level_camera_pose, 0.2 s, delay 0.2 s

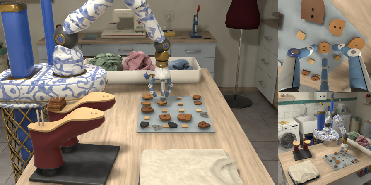R 96 579 1471, -1 100 0, -7 0 100, 47, tips 0 -32 147, 28 16 147, -27 16 147. Base. Camera 637, -1 36 93, 100 2 0
R524645618499600500493500600047t500500500i500500500m500500500 B500500500

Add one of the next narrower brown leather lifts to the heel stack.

R524651617500600500492500600048
